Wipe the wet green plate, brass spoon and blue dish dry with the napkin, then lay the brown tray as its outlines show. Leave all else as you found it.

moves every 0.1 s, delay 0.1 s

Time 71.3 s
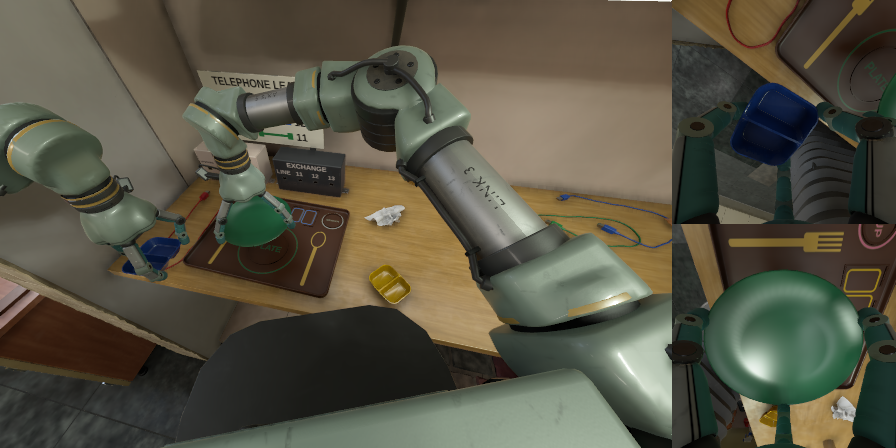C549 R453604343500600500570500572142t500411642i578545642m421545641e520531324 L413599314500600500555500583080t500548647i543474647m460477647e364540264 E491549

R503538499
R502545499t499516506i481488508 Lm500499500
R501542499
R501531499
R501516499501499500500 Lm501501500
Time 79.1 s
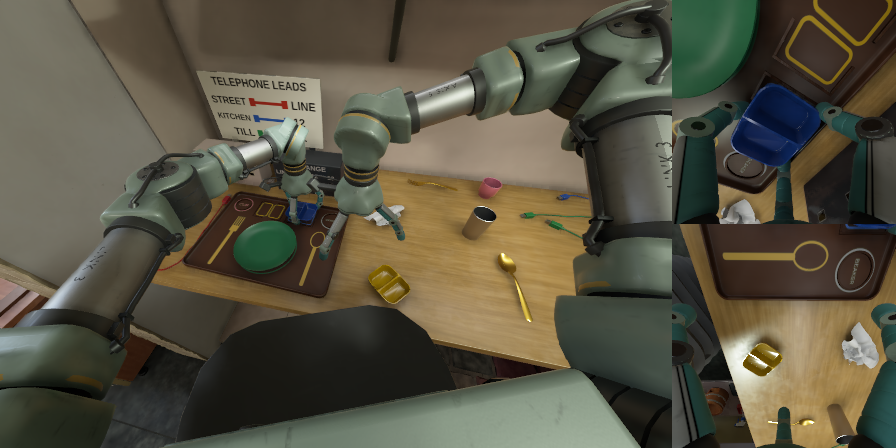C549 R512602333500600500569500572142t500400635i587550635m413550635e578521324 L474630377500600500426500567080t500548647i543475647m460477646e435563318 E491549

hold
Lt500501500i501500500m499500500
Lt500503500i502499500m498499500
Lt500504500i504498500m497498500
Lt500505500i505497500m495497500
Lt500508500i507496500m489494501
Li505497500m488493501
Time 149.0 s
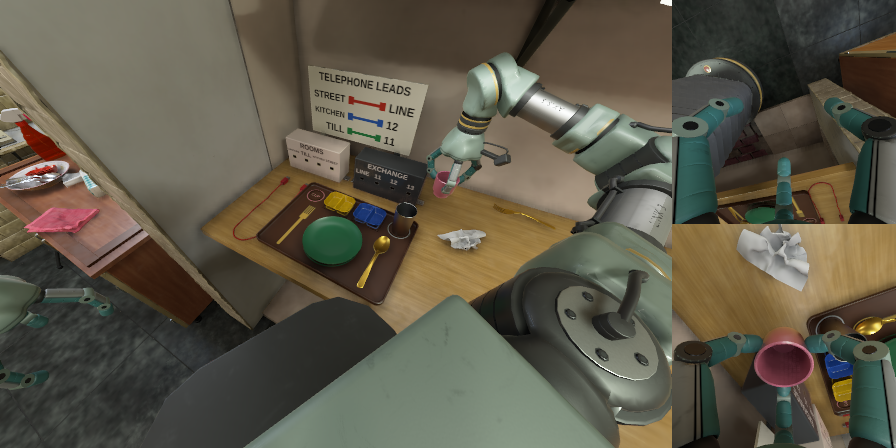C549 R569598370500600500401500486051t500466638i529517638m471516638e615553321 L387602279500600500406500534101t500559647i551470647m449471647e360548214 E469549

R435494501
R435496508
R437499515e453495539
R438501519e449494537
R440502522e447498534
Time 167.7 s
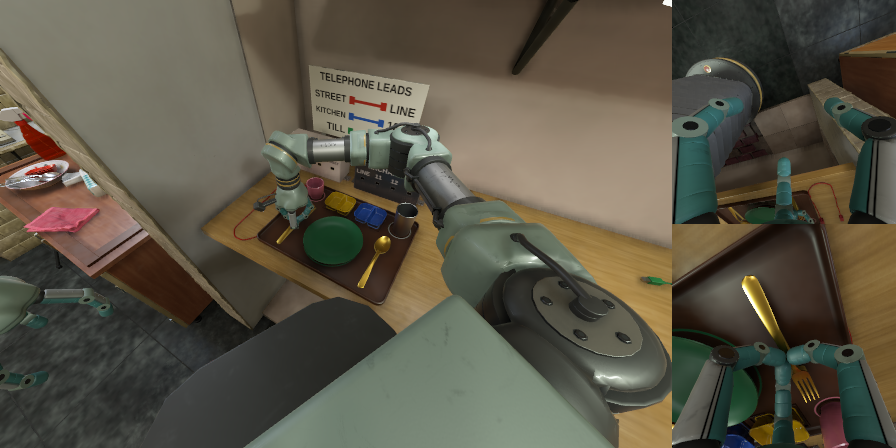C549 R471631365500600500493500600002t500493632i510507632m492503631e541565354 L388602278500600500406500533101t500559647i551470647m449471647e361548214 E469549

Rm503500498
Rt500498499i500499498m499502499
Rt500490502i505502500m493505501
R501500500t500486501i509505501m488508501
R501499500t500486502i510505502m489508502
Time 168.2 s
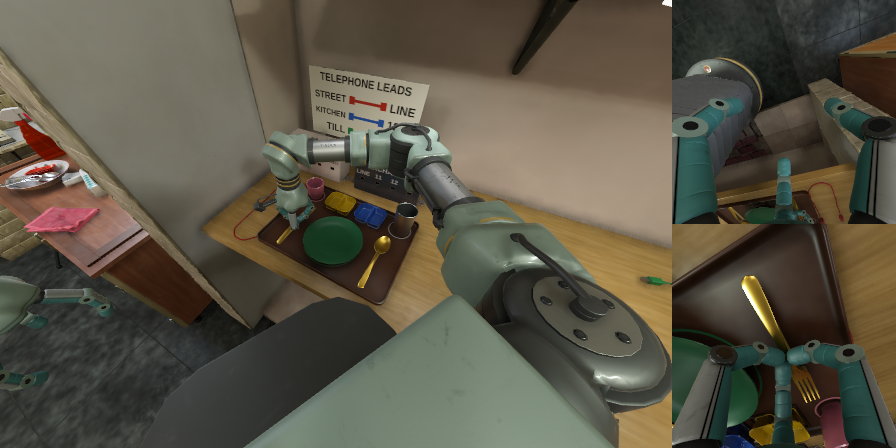C549 R471632365500600500493500600009t500488633i512507631m489506631e541566354 L388602278501600500406501533101t500559647i551470647m449471647e361548213 E469549

Rt500492500i507504501m493505501
hold
Rt500499499i501500500
hold
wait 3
R501486498
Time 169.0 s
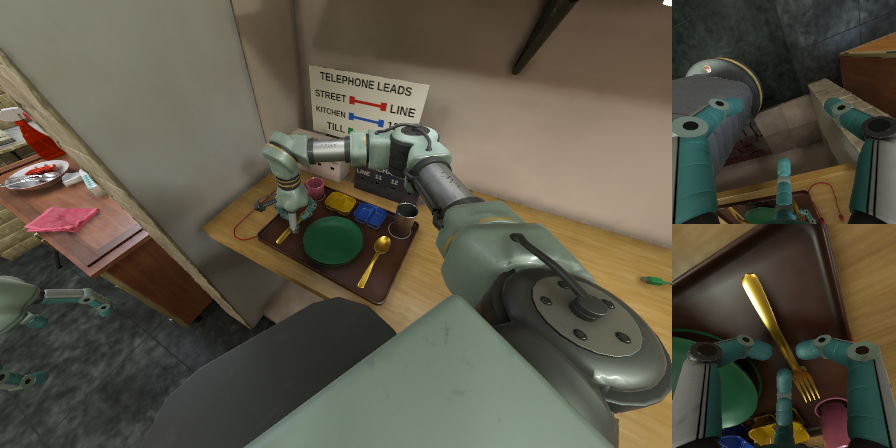C549 R471632365500600500493500600030t500477632i520511633m480512633e541566354 L388602278500600500406500533101t500559647i551470647m449471647e361548213 E469549

R500472495
R497459485
R495454473
R492455462
R490458455
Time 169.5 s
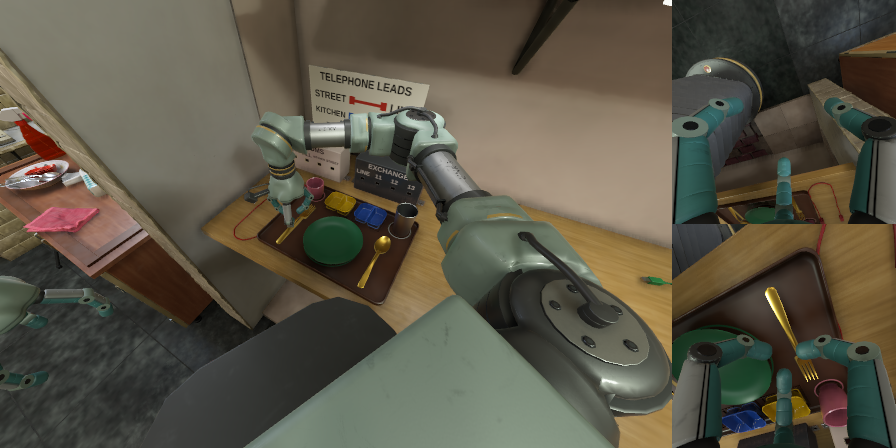C549 R469615357500600500493500600030t500477632i520511633m480512633e540556354 L388602278500600500406500533101t500559647i551470647m449471647e361548213 E469549

R489462451
R489465452e479485497
R492472460e480490497
R494479470
R497487483
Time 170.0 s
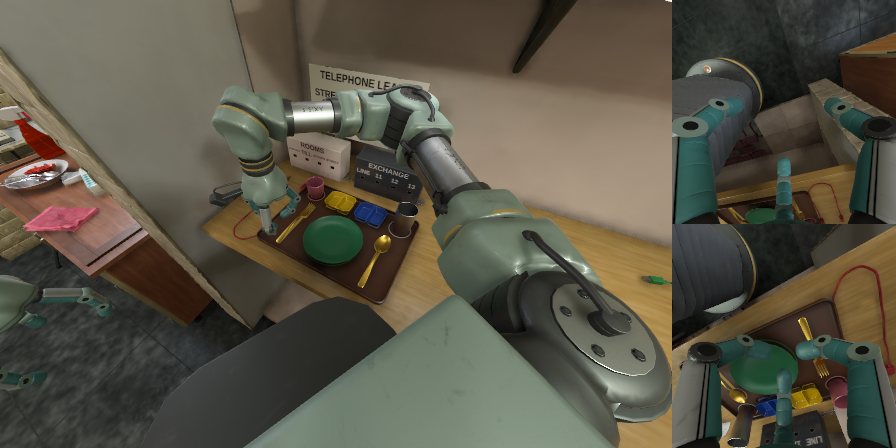C549 R465601338500600500493500600030t500477632i520511633m480512633e533548354 L388602279501600500406501533101t500559647i551470647m449471647e361548214 E469549

hold
hold
hold
hold
hold
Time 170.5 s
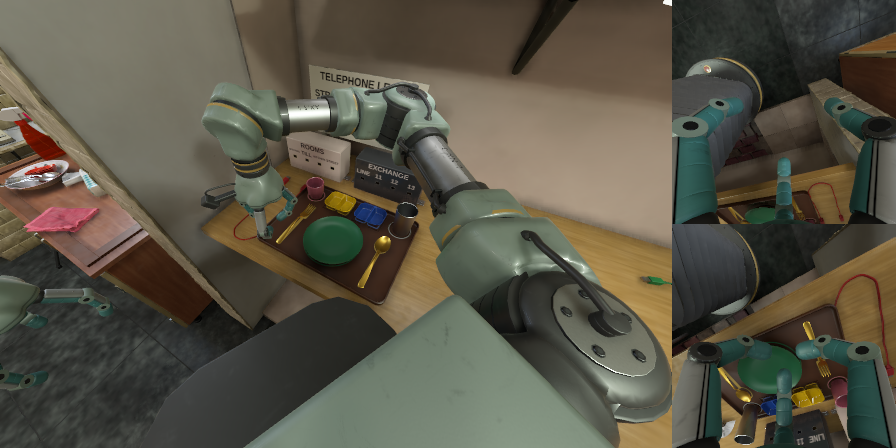C549 R464600336500600500493500600030t500477632i520511633m480512633e532548353 L388602279501600500406501533101t500559647i551470647m449471647e361548214 E469549

hold
hold
hold
hold
hold
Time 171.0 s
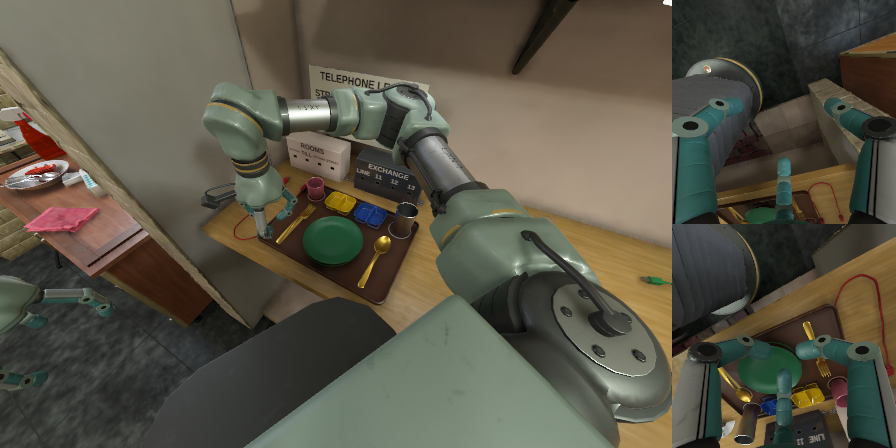C549 R464600336500600500493500600030t500477632i520511633m480512633e532548353 L388602279501600500406501533101t500559647i551470647m449471647e361548214 E469549

done
